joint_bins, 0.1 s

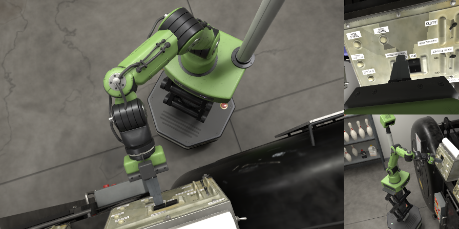R joints -1 19 -21 80 -63 18 -5, 521 116 1392, 62 63 -47, -71 70 -1, 0. Torso joints 330. Camera 458 136 2196, -17 -10 -98, -46 89 -1

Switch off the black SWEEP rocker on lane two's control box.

131 123 126 135 123 129 125 0 128
